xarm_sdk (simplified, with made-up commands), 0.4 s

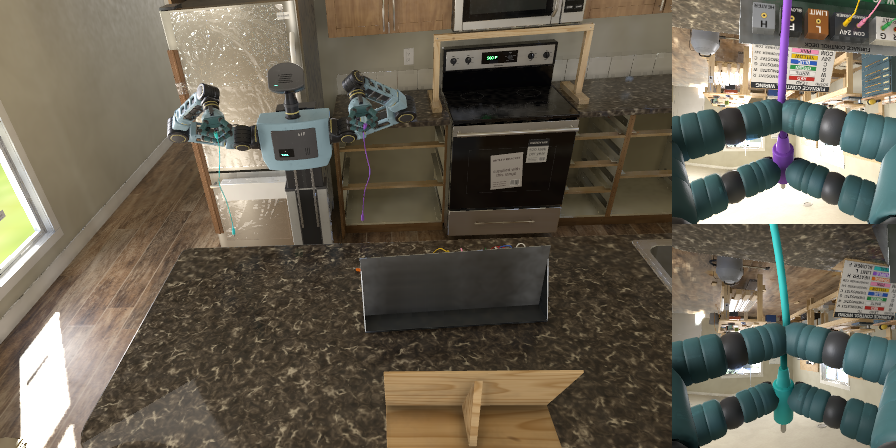R 460 -233 485, 79 21 -58, -26 97 0, 0, tips 19 -4 108, 19 6 108, -19 9 107, -19 -10 107. L 461 306 482, 81 13 -57, -17 99 -1, 0, tips 19 4 107, 19 -6 108, -19 -9 108, -19 9 107. Base. Camera 2099 263 1146, -84 -5 -54, 0 100 -8
right.set_servo_cartesian([460.5, -233.1, 484.9, 180.0, 54.7, -165.0])
right.set_gripper_position(0)
right.move_thumb(18.6, -4.2, 107.6)
right.move_index(18.6, 6.0, 108.3)
right.move_middle(-18.6, 9.4, 106.8)
right.move_ring(-18.6, -10.4, 107.0)
left.set_servo_cartesian([461.4, 305.8, 482.2, -179.1, 55.1, -169.5])
left.set_gripper_position(0)
left.move_thumb(18.6, 3.9, 107.3)
left.move_index(18.6, -5.6, 107.5)
left.move_middle(-18.6, -9.5, 107.6)
left.move_ring(-18.6, 8.9, 107.0)
base.move(0.0, 0.0, 0.0)

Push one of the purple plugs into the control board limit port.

right.set_servo_cartesian([460.5, -233.4, 484.9, 180.0, 54.7, -165.0])
right.set_gripper_position(2)
right.move_thumb(18.6, 7.7, 96.8)
right.move_index(18.6, -13.4, 88.7)
right.move_middle(-18.6, -8.1, 90.5)
right.move_ring(-18.6, 7.3, 91.3)
left.set_servo_cartesian([461.4, 305.6, 482.3, -179.1, 55.1, -169.5])
left.move_thumb(18.6, -8.9, 96.2)
left.move_index(18.6, 12.4, 89.9)
left.move_middle(-18.6, 8.6, 90.5)
left.move_ring(-18.6, -7.8, 91.2)
base.move(0.1, 17.6, -1.4)
